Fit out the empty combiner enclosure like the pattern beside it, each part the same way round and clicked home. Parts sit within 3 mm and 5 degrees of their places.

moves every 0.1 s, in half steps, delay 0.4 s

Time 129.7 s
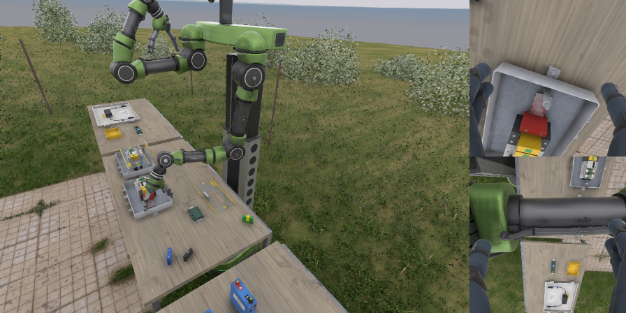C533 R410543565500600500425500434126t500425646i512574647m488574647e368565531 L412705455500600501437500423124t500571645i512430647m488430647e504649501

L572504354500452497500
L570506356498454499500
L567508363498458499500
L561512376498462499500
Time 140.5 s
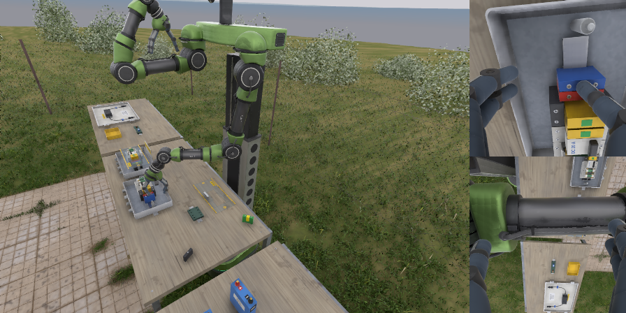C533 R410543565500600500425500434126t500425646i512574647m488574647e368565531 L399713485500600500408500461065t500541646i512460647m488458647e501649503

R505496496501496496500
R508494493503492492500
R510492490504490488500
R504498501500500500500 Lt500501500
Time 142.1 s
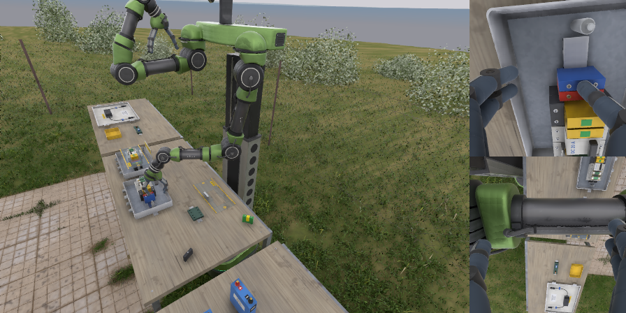C533 R410540564508600505427509433126t500425646i512574647m488574647e369567531 L400713485501600500408501461066t500542646i512460647m488458647e501649503

R431466445542500446500
R454480461529500464500
R477490481
hold
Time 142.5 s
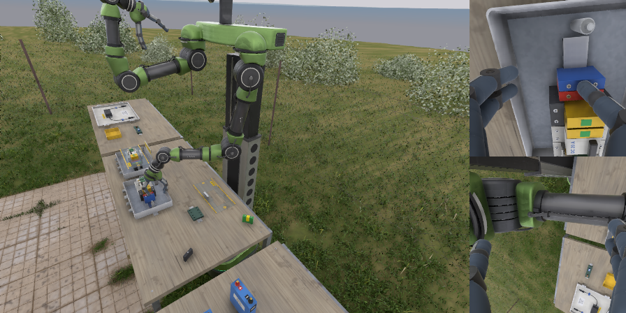C533 R400528557544583533439555443126t500425646i512574647m488574647e370577532 L399713485501600500408501461066t500542646i512460647m488458647e501649503

R504498501501500498500
hold
hold
hold
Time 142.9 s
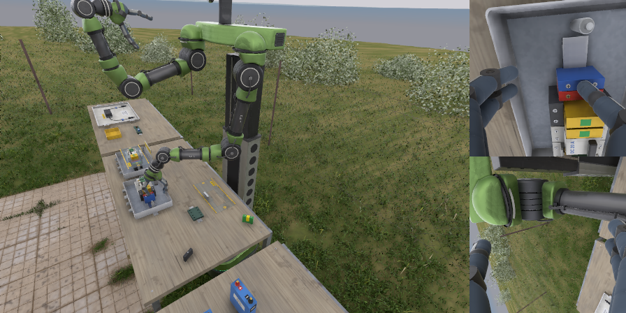C533 R390523549563561547457579456126t500425646i512574647m488574647e371584533 L399713485501600500408501461066t500542646i512460647m488458647e501649503

hold
R504500501501500498500
R504502501504498498500
R504504501508496493500
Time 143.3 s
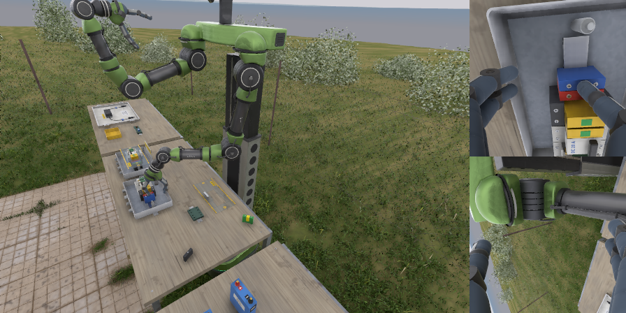C533 R390523549564561548457579457126t500425646i512574647m488574647e371584533 L399713485501600500408501461066t500542646i512460647m488458647e501649503

R506506499511496491500
R508508499514494488500
R508510499517494487500
R507512498521492485500
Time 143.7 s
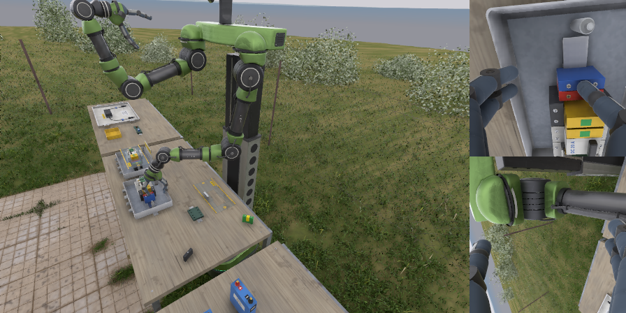C533 R390523549564559549458580457126t500425646i512574647m488574647e372584533 L399713485501600500408501461066t500542646i512460647m488458647e501649503

R507512498523490485500
R507514498526488482500
R505514496528486478500
R505516494532486476500
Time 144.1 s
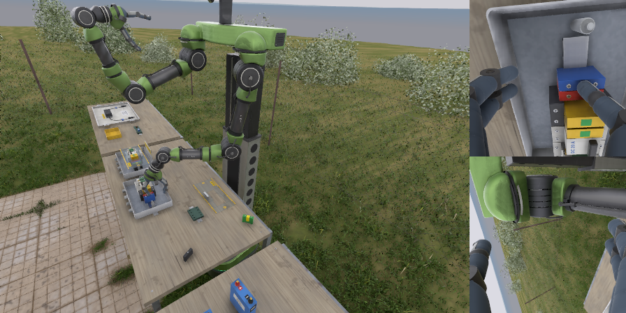C533 R391525549566549556466587464126t500425646i512574647m488574647e375592533 L399713485501600500408501461066t500542646i512460647m488458647e501649503

R505516494535484476500
R503518490539482474500
R501518488540480472500
R499520484543478472500
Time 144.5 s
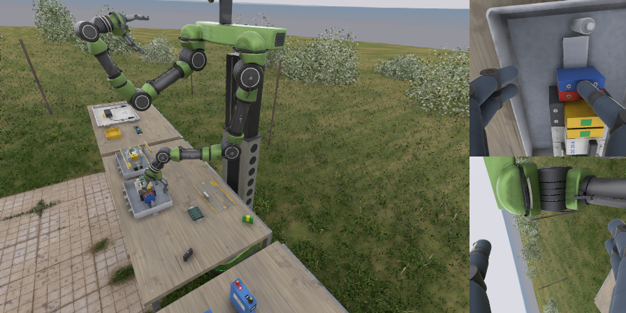C533 R391527549567534566477594475126t500425646i512574647m488574647e380599533 L399713485501600500408501461066t500542646i512460647m488458647e501649503

R499522482544476470500
R497524478547472470500
R494528474549470467500
R492532470552468466500
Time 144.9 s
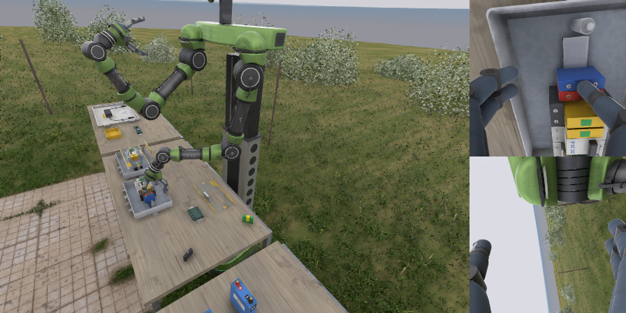C533 R391529547562508578494600495126t500425646i512574647m488574647e388612535 L399713485501600500408501461066t500542646i512460647m488458647e501649503

R490536466553468464500
R491540461555466466500
R490546456556464464500
R491552451556462464500
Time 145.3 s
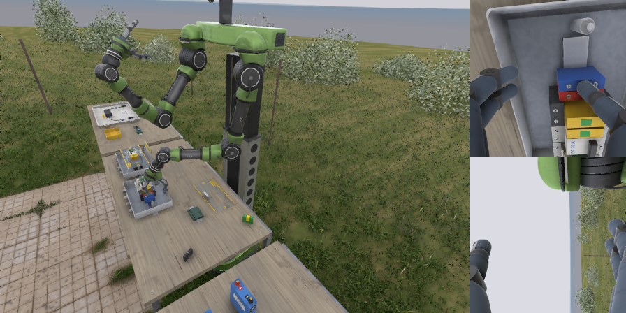C533 R390532543547475584511597523126t500425646i512574647m488574647e401627541 L399713485501600500408501461066t500542646i512460647m488458647e501649503

R493560448557460462500
R496568445558458461500
R500578443559458459500
R505588442559458459500
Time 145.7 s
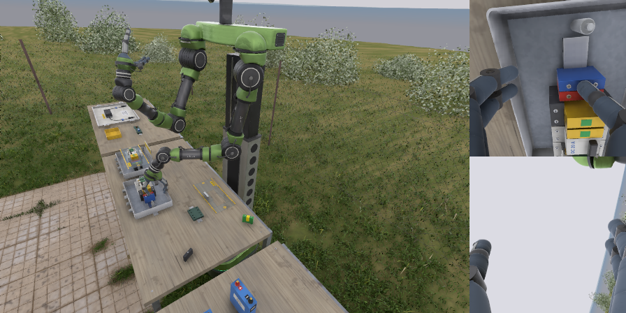C533 R387539536522441578521581555126t500425646i512574647m488574647e417640553 L400713485501600500408501461066t500542646i512460647m488458647e501649503

R511598444561458458500
R517606446561458458500
R524614450561458458500
R532622456561458458500
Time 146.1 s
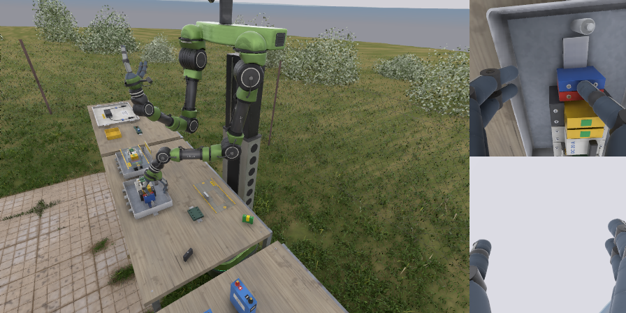C533 R385550526489417555520552583126t500425646i512574647m488574647e432648571 L400713485501600500408501461066t500542646i512460647m488458647e501649503

R538630465562458456500
R540638472564460453500
R540650482569462449500
R538666493573464444500
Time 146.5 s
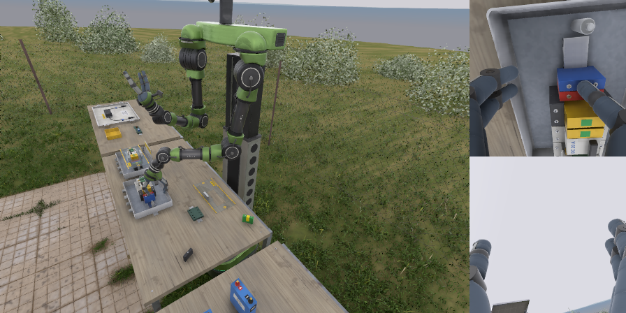C533 R387570515455412512503512599126t500425646i512574647m488574647e449650599 L400713485501600500408501461066t500542646i512460647m488458647e501649503

R537684510576468437500
R543696529578472433500
R554704552580476427500
R568704567580480427500
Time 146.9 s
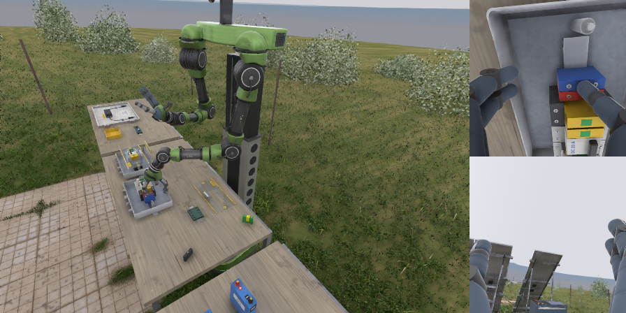C533 R392596510434433468479476595126t500425646i512574647m488574647e458642624 L400713485501600500408501461066t500542646i512460647m488458647e501649503

R582698567579478429500
R597686551576474434500
R608670529569470439500
R616654510563466444500
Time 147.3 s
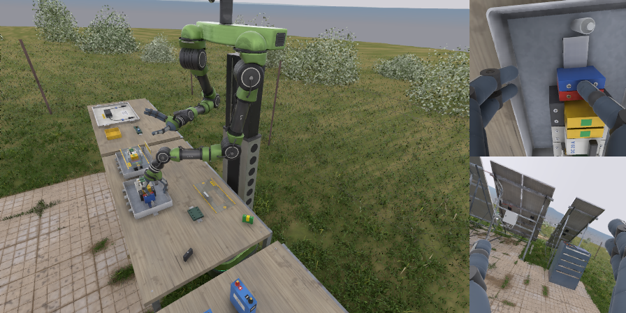C533 R399626514424477439454453575126t500425646i512574647m488574647e463632640 L399713485501600500408501461066t500542646i512460647m488458647e500649503

R621638504559462449500
R622622505557460455500
R619604513555460461500
R614590524554462467500
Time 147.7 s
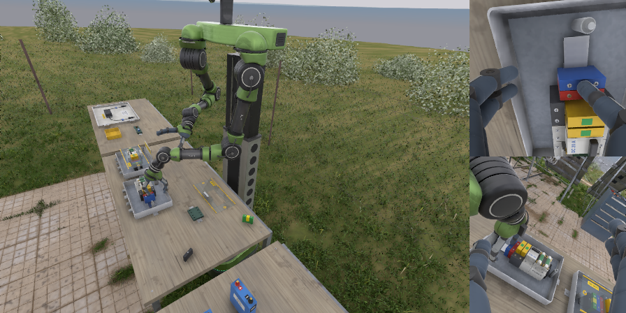C533 R415658522436533431426450545126t500425646i512574647m488574647e464623651 L400713485501600500408501461066t500542646i512460647m488458647e500649503

R607576533551462471500
R597562541550464475500
R587550544548464478500
R576540545545466483500
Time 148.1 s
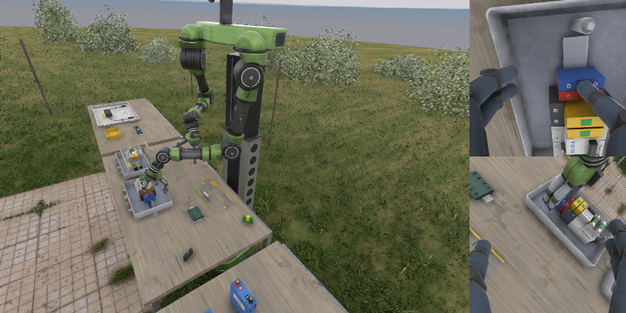C533 R437682525467571438407463508126t500425646i512574647m488574647e451630646 L399713485501600500408501461066t500542646i512460647m488458647e500649503

R565532547542468486500
R556524546540470489500
R547518544536472492500
R538512543532476494500
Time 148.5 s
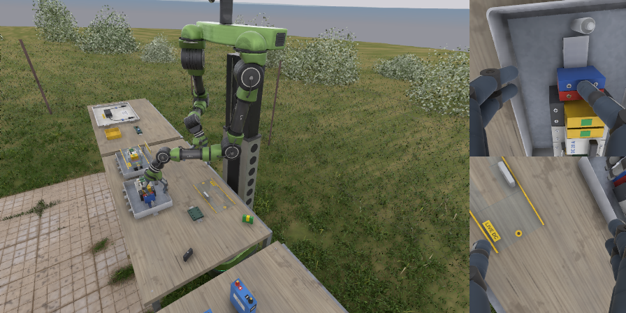C533 R451691532486588454404476484126t500425646i512574647m488574647e445633642 L399713485501600500408501461066t500542646i512460647m488458647e500649503

R530508537528478496500
R525506533524482498500
R520504527518484499500
R515502523516486499500
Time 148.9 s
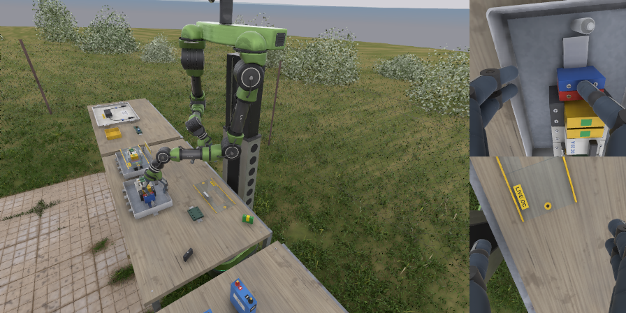C533 R460695541498596473408487463126t500425646i512574647m488574647e441637636 L399713485501600500408501461066t500542646i512460647m488458647e500649503

R510500517511490498500
R507500510508494499500
R505500506
hold
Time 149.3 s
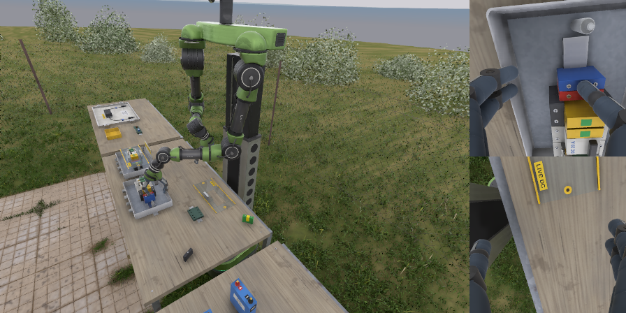C533 R464696546501599486412494452126t500425646i512574647m488574647e438639632 L399713485501600500408501461066t500542646i512460647m488458647e500649503

hold
hold
hold
hold
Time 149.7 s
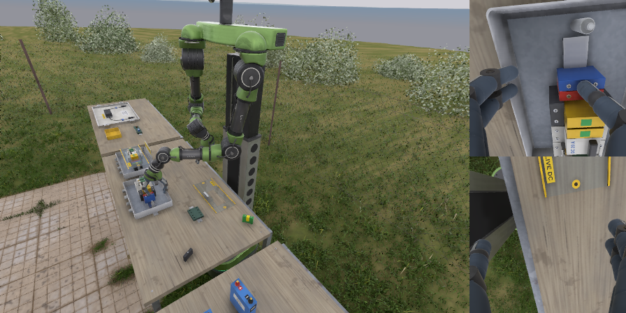C533 R465697548502600491414497449126t500425646i512574647m488574647e438640630 L399713485501600500408501461066t500542646i512460647m488458647e500649503

hold
R504498501
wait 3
L506466499t500502500i500497500m500499499
L516434495500496500500t500510500i500489500m500490499
L547412483497486500500t500518500i500481500m500482500
L584416467497474498500t500524500i500476500m500477500
L616438456494464495500t500520500i500480500m500480500
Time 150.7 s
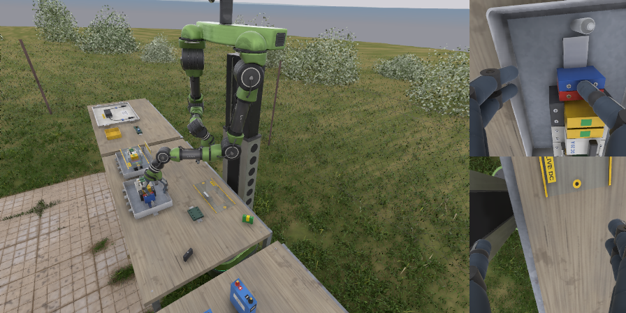C533 R465696549502600491414497449126t500425646i512574647m488574647e438640630 L399713485501600500408501461066t500543646i512460647m488458647e501649503

L637462449495456494500
L647484448493450492500
L649496448493446492500
L651502449494444491500
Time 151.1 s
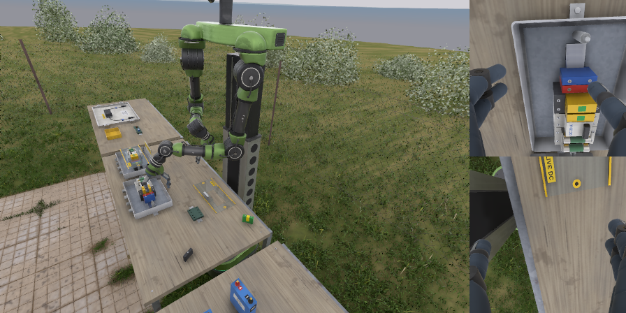C533 R465696549502600491414497449126t500425646i512574647m488574647e438640630 L408700481501600499412501452108t500563646i512438647m488439647e510650504

L651506452494442491500
L652510455495438489500
L652512458495432489500
L652514458497428490500
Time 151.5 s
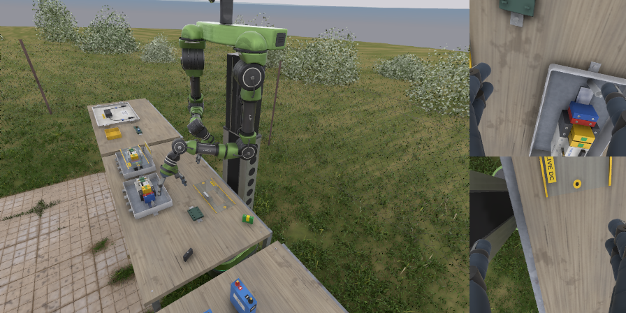C533 R465696548502600491414497449126t500425646i512574647m488574647e438640630 L431697473505600497429501430124t500571646i512430647m488430647e526650508

L653514460497424490500
L652516462498420489500
L649516465500416490500
L644518469500412490500
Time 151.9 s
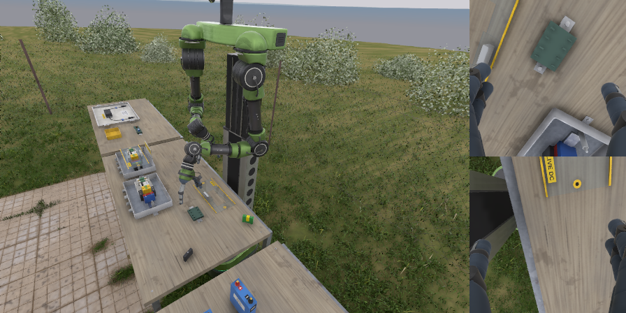C533 R465696549502600491414497449126t500425646i512574647m488574647e438640630 L453698466510599498454503411124t500571646i512430647m488430647e537648512

L639518473503412490500
L632518475503412490500
L628518477504414491500
L615518482503420492500
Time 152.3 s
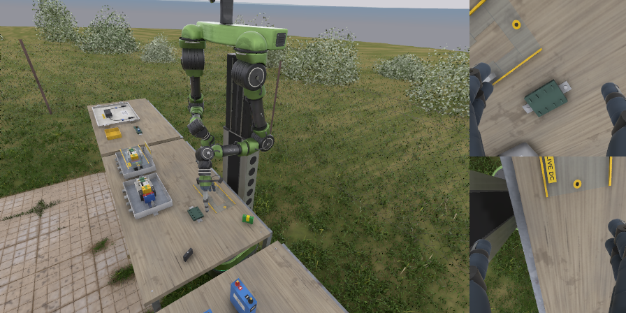C533 R465696549502600491414497449126t500425646i512574647m488574647e438640630 L482700459515599504504504400124t500571646i512430647m488430647e543644525

L581512487502444494500
hold
hold
hold
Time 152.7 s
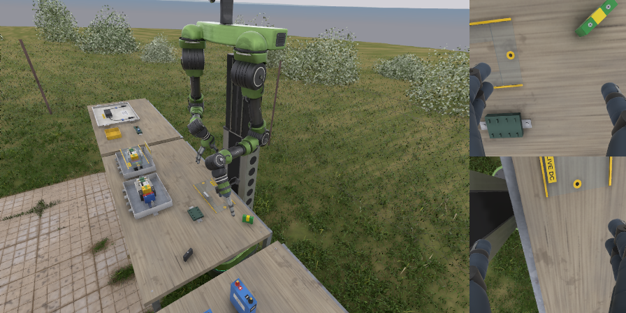C533 R465696549502600491414497449126t500425646i512574647m488574647e438640630 L501703455515598513546505411124t500571646i512430647m488430647e537644532

hold
L500500500500500500500
hold
L511502495503492500500
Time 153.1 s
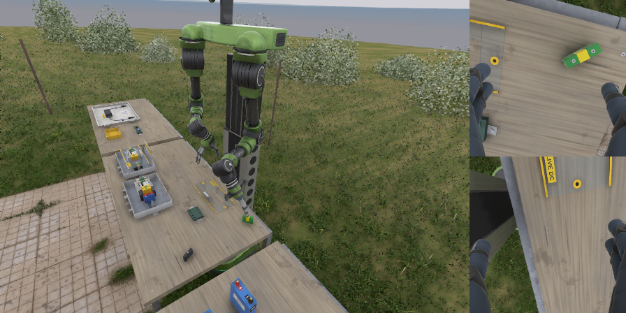C533 R465696549502600491414497449126t500425646i512574647m488574647e438640630 L511704454514597518566504425124t500571646i512430647m488430647e531645533

L532506486504478498500
L553510482508462496500
L572512483509450494500
L573514489509450494500
L566518498509456494500
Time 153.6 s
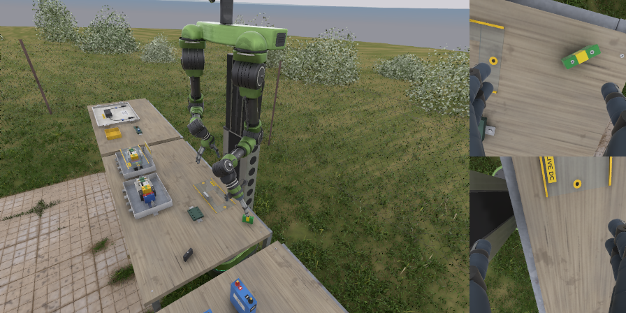C533 R465696549502600491414497449126t500425646i512574647m488574647e438640630 L512704454514597519568504427124t500571646i512430647m488430647e531645533

L546518504505468496500
L525510503504482498500
L509504504
hold
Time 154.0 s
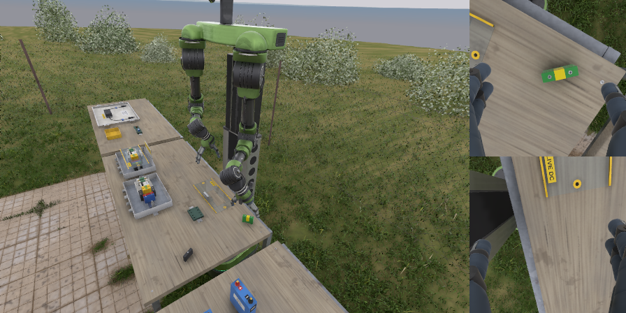C533 R465696548502600491414497449126t500425646i512574647m488574647e438640630 L524707451509596528587506450124t500571646i512430647m488430647e522647529

hold
hold
hold
hold
